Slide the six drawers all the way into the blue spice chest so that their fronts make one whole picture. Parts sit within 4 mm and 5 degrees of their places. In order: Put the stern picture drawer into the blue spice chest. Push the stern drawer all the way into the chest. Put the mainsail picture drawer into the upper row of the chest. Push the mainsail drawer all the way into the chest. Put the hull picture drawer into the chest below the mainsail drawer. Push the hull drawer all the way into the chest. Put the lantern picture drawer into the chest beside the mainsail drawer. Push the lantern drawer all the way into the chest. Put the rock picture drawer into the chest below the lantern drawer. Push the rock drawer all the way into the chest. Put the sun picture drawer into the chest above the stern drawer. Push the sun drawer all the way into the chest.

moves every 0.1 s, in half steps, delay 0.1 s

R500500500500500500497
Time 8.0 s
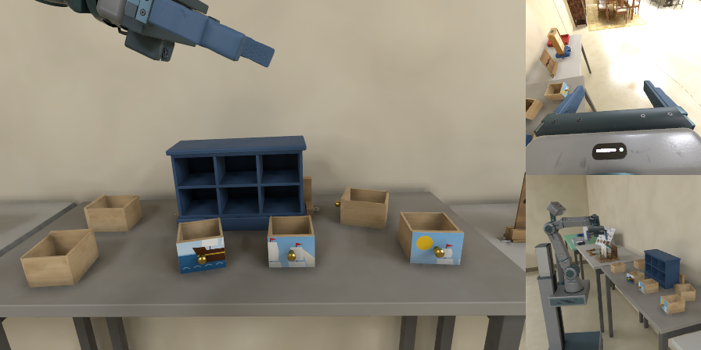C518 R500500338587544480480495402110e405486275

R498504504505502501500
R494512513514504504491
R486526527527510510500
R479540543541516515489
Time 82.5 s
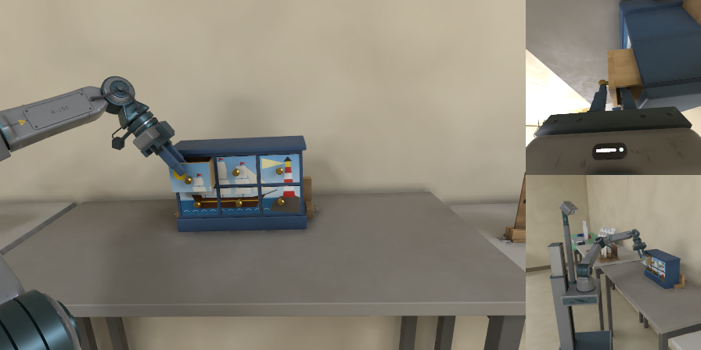C518 R449562452559581501504495600033e363537384

hold
R497496499
R490486499
R485474497501496502500
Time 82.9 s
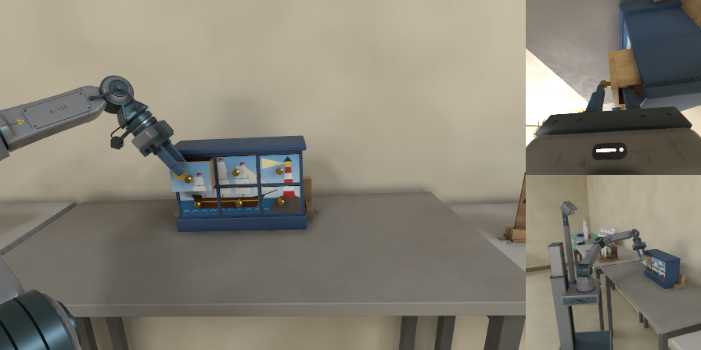C518 R448561452559581502504495600032e363536383

R480464493499490505500
R482464489495476507500
R491474484491460512500
R501486478491444517500e514424441
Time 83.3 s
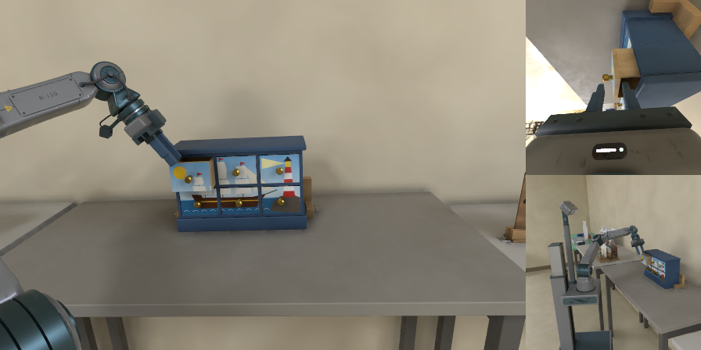C518 R444554450555583507491497600032e363530379

R513496474491432517500
R519500473495424512500
R519502473499422510500
R515508475501422506500
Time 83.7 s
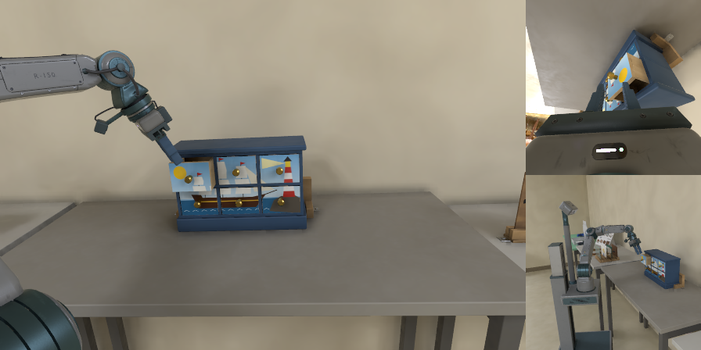C518 R447553445537589526443499582032e369512364

R514518480505422501500
R510528489510422497500e602420422
R510538497515424494500e620430432
R507538508516434491500e626444450
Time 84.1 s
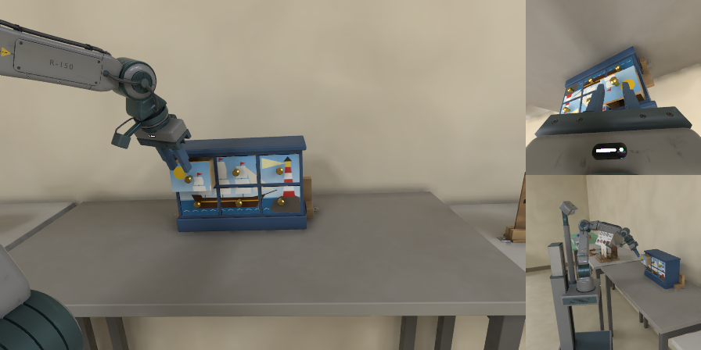C518 R450558442515587546408496538032e388491346

R505530520514450492500e620462472
R502518536509468492500
R503502549507484496500
R503490554503494498500
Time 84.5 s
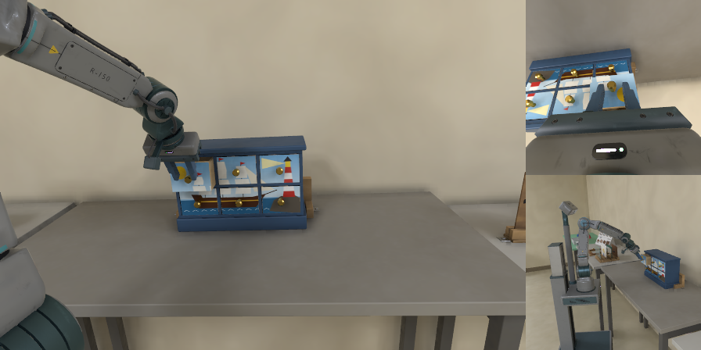C518 R451563446504582556400499507032e412483339

R502488552
R501492546
R501494537
R501496525
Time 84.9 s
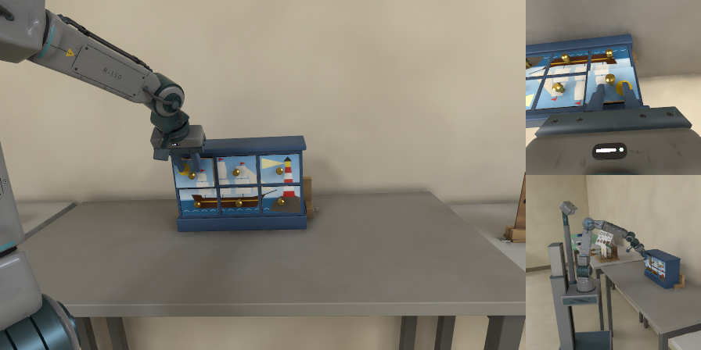C518 R451561458503582558400500505032e412485348

R500498516
R501498509
hold
hold
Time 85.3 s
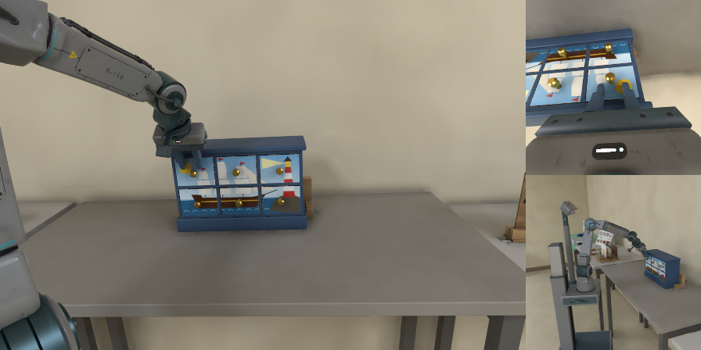C518 R451561460503582557400500504032e411486352

R499496494
R498490480
R496484465
R496480458
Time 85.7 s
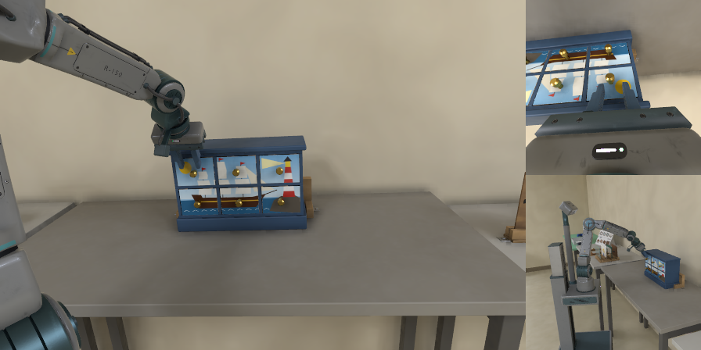C518 R451559457503582558400500504032e412485350

R490480459498500501515
R472476468493500500500
R448472479488500500525
R418468499482500501500
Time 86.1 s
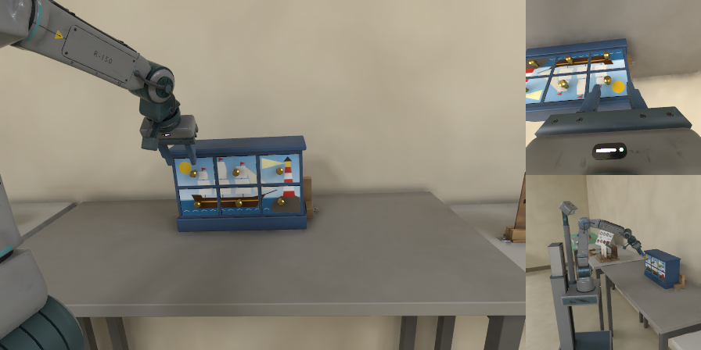C518 R447554450503583555400500505062e415482339

R399468513471498503511
R390470506463498503500
R386472488459500505500
R393472468463500503500
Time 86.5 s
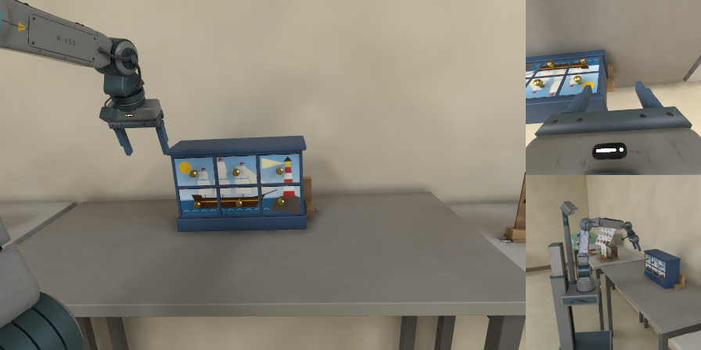C518 R425548450501593536400499504080e401486344

R407476459466500501500e456520516
R431482466475498501500
R455490478484498500500
R480494489
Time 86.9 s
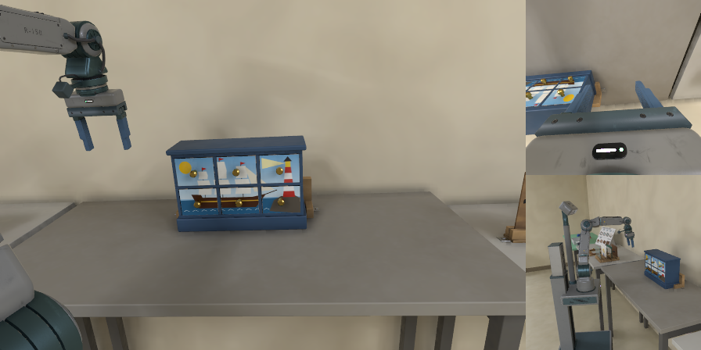C518 R407543443500599515400500504080e392490348

hold
R499500498500500500500
hold
hold
hold
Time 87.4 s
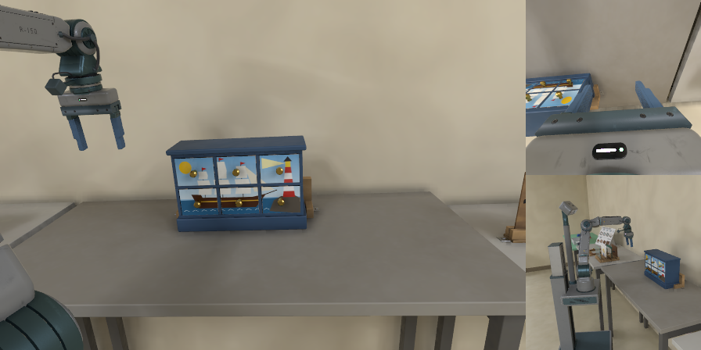C518 R405543442500599513400500504080e391491348

hold
hold
hold
hold
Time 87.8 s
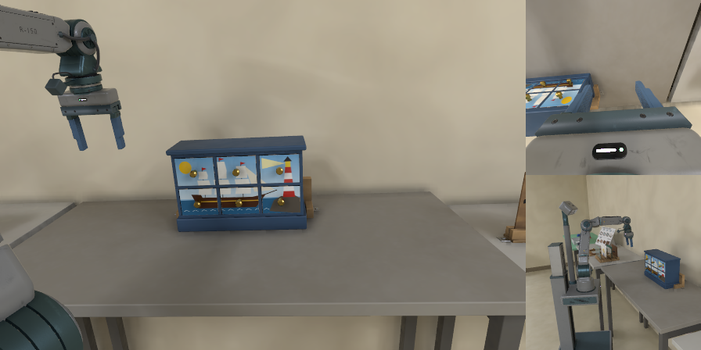C518 R405543442500599513400500504080e391491348

hold
hold
hold
hold
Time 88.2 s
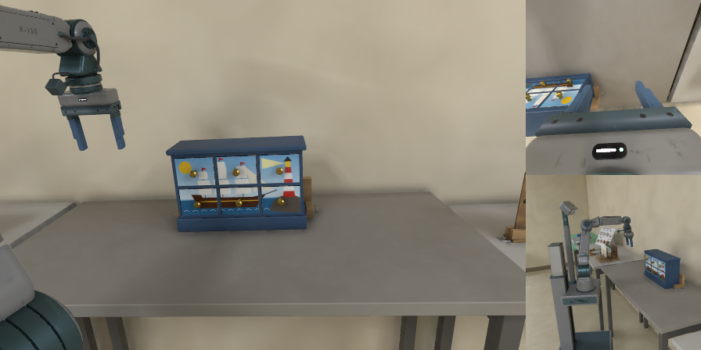C518 R406543442500599513400500504080e391491348

done
